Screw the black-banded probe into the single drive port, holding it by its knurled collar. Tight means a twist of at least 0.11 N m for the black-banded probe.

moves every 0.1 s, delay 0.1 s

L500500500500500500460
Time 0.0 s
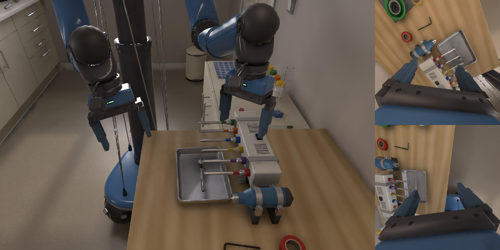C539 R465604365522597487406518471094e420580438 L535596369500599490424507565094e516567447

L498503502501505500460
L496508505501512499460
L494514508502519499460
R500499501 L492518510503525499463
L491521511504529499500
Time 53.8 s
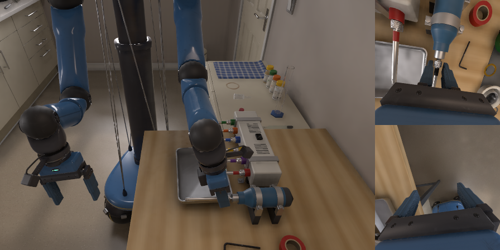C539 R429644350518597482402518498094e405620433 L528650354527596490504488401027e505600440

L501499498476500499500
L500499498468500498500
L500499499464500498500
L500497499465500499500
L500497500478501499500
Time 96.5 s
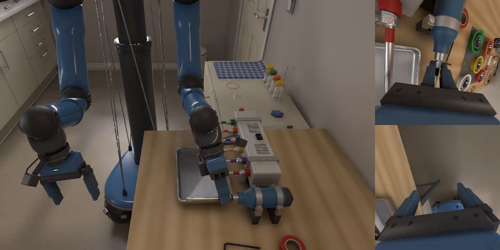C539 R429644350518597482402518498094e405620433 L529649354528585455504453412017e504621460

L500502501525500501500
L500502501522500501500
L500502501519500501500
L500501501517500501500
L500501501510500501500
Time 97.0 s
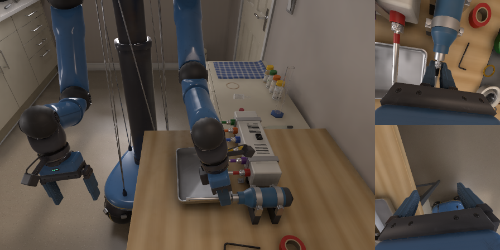C539 R429644350518597482402518498094e405620433 L529649355526596495505494400017e506598439

L500501501503500500500
hold
hold
L499501500500500500510
L499501500498500500500
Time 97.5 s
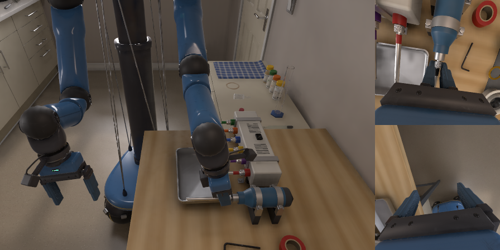C539 R429644350518597482402518498094e405620433 L529649355526597501505500400017e506590434

L499502499492500500500
L499502499486500499500
L499501499482500499500
L500499499480500499500
L501499498474500499500
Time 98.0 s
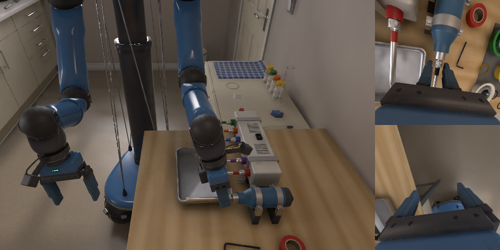C539 R429644350518597482402518498094e405620433 L528650355527594480505478403027e505605443

L501499497468500499500
L501498498465500498500
L500497499466500498500
L500497500478501499500
hold
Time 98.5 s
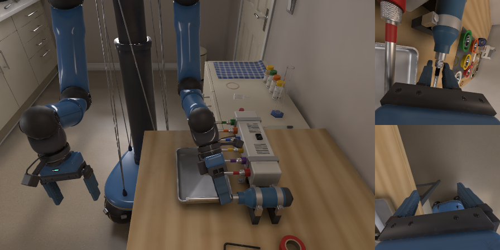C539 R429644350518597482402518497094e405620433 L528650354529568433503429430027e503628469

L500499499498500500500
hold
hold
L500499500500500500473
hold
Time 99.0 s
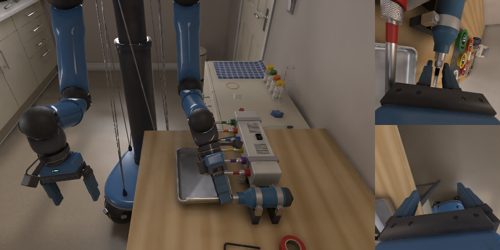C539 R429644350518597482402518498094e405620433 L528649353529565430503426433027e503630472

L500499500
L500499500502500500500
L500500500511500500500
L500501501521500500500
L500501501526500501500
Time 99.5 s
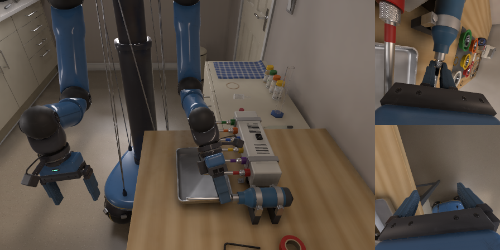C539 R429644350518597482402518498094e405620433 L528649354529573438503435424017e504628469

L500501501527500501500
L500501501526500501500
L500501501526500501500
L500500501522500501500
L500500501518501501500
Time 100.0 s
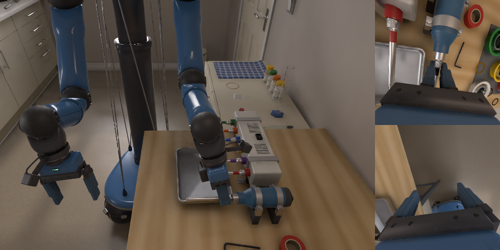C539 R429644351518597482402518498094e405620433 L528650355527595482505480402017e505608446

L500500501516501501500
L500500501510500500500
hold
hold
L500499500500500500500
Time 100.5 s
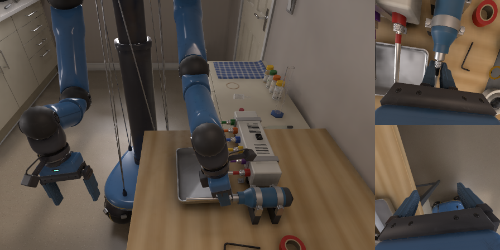C539 R429644350518597482402518498094e405620433 L528650355526597501504500400017e506591434

hold
hold
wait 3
L500499499
hold
hold
